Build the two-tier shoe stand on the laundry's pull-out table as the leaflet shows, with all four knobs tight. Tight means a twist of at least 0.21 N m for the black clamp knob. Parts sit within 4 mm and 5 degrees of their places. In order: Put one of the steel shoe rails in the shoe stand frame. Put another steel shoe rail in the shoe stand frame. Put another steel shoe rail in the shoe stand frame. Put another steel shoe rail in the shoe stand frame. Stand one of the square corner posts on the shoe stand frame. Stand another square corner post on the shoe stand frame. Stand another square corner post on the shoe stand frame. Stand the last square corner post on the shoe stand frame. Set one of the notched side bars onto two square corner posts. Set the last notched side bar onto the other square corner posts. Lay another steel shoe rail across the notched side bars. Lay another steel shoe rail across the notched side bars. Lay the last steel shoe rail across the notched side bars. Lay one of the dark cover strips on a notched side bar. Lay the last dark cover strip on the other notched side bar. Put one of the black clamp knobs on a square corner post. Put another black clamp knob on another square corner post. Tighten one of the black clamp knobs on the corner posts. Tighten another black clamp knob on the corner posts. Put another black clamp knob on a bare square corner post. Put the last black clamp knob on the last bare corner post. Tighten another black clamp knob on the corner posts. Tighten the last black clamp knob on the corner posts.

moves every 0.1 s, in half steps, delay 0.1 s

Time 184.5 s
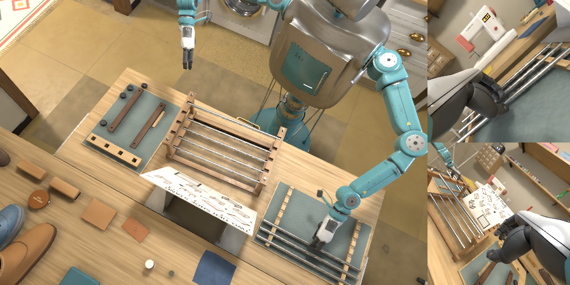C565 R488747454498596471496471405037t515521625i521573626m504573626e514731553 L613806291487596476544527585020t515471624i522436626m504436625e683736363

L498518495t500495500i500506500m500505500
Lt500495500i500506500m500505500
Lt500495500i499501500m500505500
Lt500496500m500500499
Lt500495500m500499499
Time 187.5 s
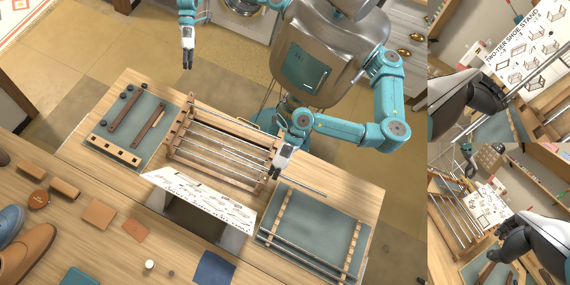C565 R488747454498596471496471404037t515521625i521573626m504573626e514731553 L566761348496599485541516590007t515464624i521442625m505441625e653715361

L432504585503498497500e413496531
L432504585503498497500e411498539
L430504585503500497500e412498546
L429504587504500500500e414504551
L432504585503498499500e418502559
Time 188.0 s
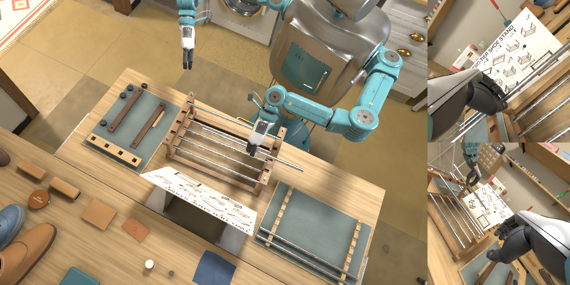C565 R488747454498596471496471404037t515521625i521573626m504573626e514731553 L546762372499599488540512591007t515464624i521442625m505441625e625715373

L434504584503498497500e420502566
L436502580e427502569
L447504568503500499500t502487495e443506560
L460502549e458502548
L476506529502500501500
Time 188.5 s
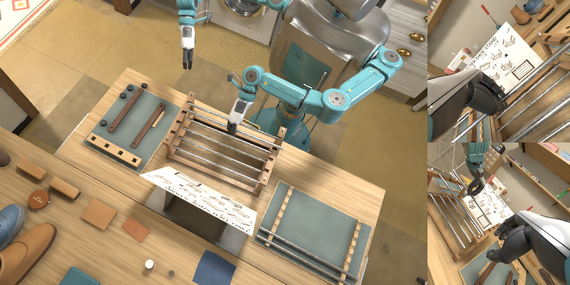C565 R488747454498596471496471404037t515521625i521573626m504573626e514731553 L531763391501600490539508592007t515464624i521442625m505441625e608716389

L489516513
L497518503
L501512498
hold
hold
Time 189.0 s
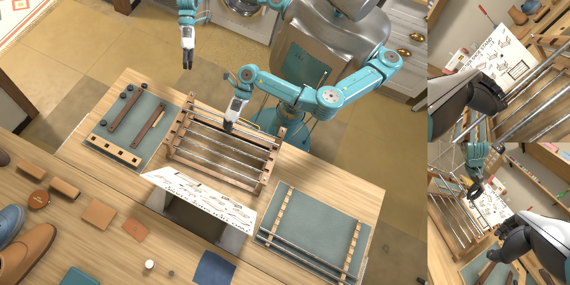C565 R488747454498596471496471405037t515521625i521573626m504573626e514731553 L530766393501600491539508592007t515464624i521442625m505441625e607718391

hold
L499506497499498497500
L500512494
L501520496499500497500
L501522498
L495516502
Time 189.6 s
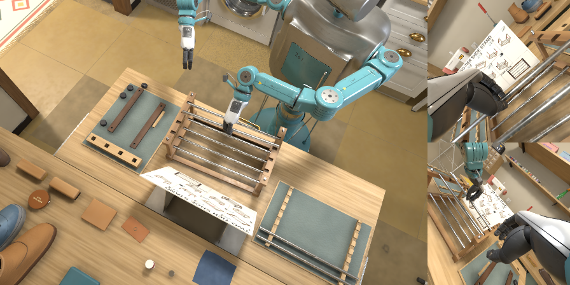C565 R488747454498596471496471405037t515521625i521573626m504573626e514731553 L530768392503599490538508592007t515464624i521442625m505441625e606719391

L492506505
L494502504
L497500501
hold
hold
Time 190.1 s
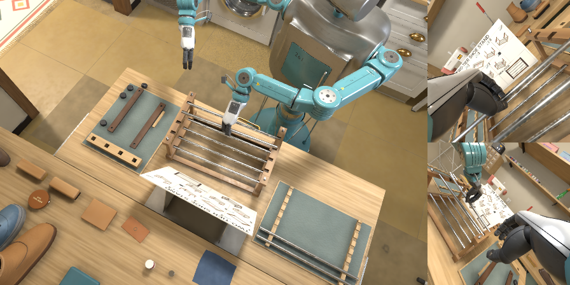C565 R488747454498596471496471405037t515521625i521573626m504573626e514731553 L529770393503599490539508592007t515464624i521442625m505441625e605720393

hold
L500504500501500503500
L501510498500500504500
L503516499502500507500
L504516500502500507500t501490497i499506498m500503499
L504510500t500497499i500502499m500501499
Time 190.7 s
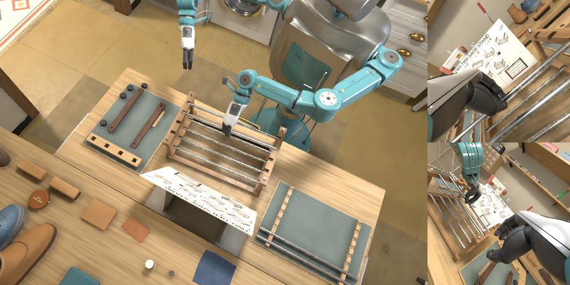C565 R488747454498596471496471405037t515521625i521573626m504573626e514731553 L529773393498600491538509592007t515464624i521442625m505441625e607722391

Lt500501500i500499500m500499500
Lt500501500i500499500m500499500
Lt500501500i500498500m500498500
Lt500502500i500498500m500497500
Lt500504500i500496500m500496500
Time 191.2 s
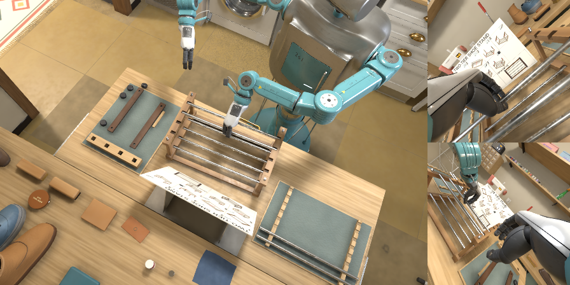C565 R488747454498596471496471405037t515521625i521573626m504573626e514731553 L530774392498600491538509592012t515466624i521440626m505439625e607723390

Li500497500
Li500497500
L500488500
L500468500t500501500
L500456500
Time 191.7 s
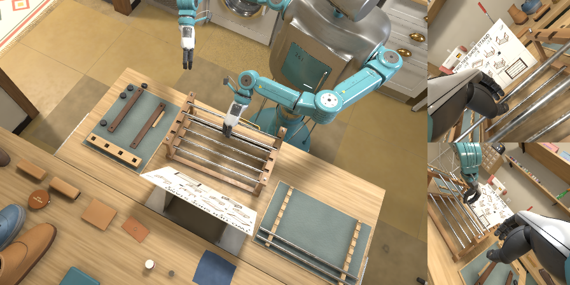C565 R488747454498596471496471405037t515521625i521573626m504573626e514731553 L530772392498600491538509592019t515470624i521436626m505436625e607722390

L500458500e500472500
L500466500e503474499
L500472500
L500480500
hold
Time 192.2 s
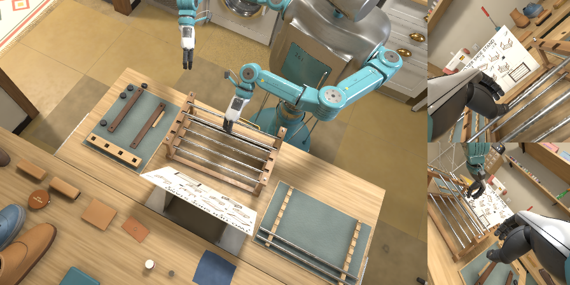C565 R488747454499596471496471405037t515521625i521573626m504573626e514731553 L530762392498600491538509592020t515470624i521435626m505436625e607716390

hold
hold
B501500500
B509503499
B522508499
B533512498
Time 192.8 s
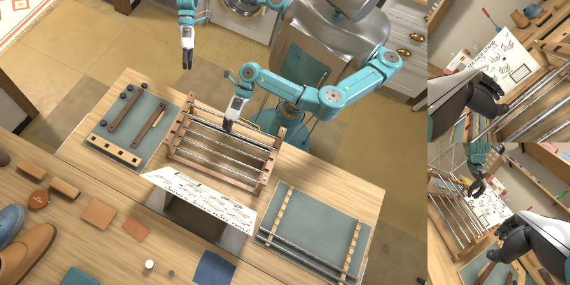C565 R488747452498595470495470405037t515521625i521573626m504573626e514731552 L529761391498600491539509592020t515470624i521435626m505436625e607716389

B535513498
B525510498
hold
hold
hold
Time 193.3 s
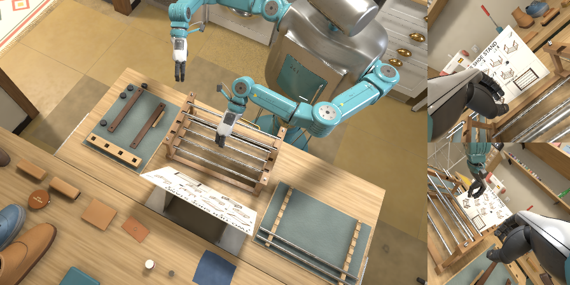C565 R482747439498596471495471404037t515521625i521573626m504573626e509731539 L523762378498600491539509592020t515470624i521435626m505436625e601716375

hold
hold
hold
hold
hold
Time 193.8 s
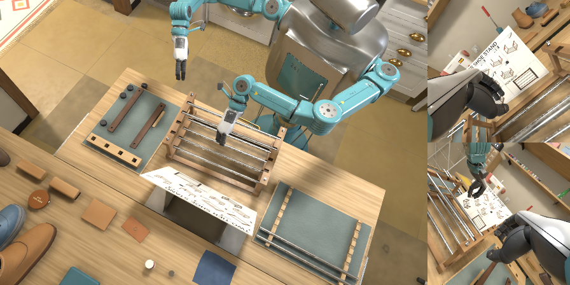C565 R482747441498596471495471405037t515521625i521573626m504573626e509731540 L523762379498600491539509592020t515470624i521435626m505436625e601716376

hold
R493492495504492501500 L521498478
R486482492509482504500 L543496454497502501500
R480472484514474503500 L560496433
R479468481516470504500 L569496424497502501500e574496429
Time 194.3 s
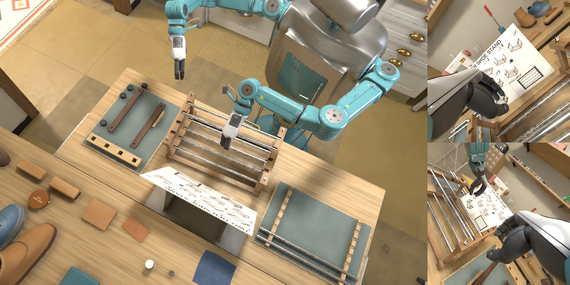C565 R480744439500597476506476403037t515521625i521573626m504573626e505734530 L530761371497599490540511591020t515470624i521435626m505436625e608716367

R477466483516468504500 L575494419497500503500e584494431
R478466485516466504500 L575492419495500502500e587492439
R478466483518466504500 L575492419496502500500e588494448
R477468481518468504500 L575494419e590496455
R479468481515468506500 L575496419497502501500e596498459
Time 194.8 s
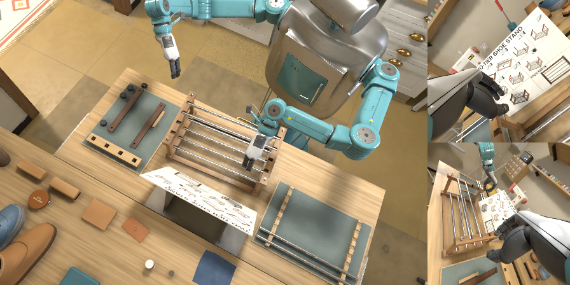C565 R475736436502599489533489406037t515521625i521573626m504573626e499731511 L548759352495599486541514590020t515470624i521435626m505436625e626714354

R480470484515470506500 L575498419497502503500e591502468
R483476489513476505500 L575504421495502502500e595506474
R488482491509484504500 L573514421e588510482
R495492496506492502500 L571530424497500501500e586518487
R498496499 L568542427495502502500e584524493
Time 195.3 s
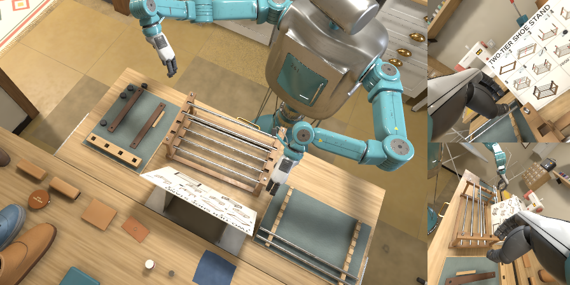C565 R470730433500600500553500415037t515521625i521573626m504573626e499717491 L569762328493598483542518589020t515470624i521435626m505436625e655716345

L565554430e580526498
L564558432497502501500e570526503
L564560432497502503500e566524506
L564560432495502502500
L563560434495500502500
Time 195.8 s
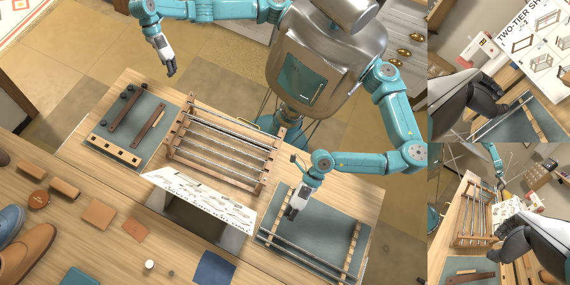C565 R470730433500600500553500415037t515521625i521573626m504573626e499717491 L584775312491598480543522588020t515470624i521435626m505436625e671722345

R500500500 L561560433497500503500
L561560433497502503500
L564560432497502503500
L563560434495502502500
L557554438e515510506
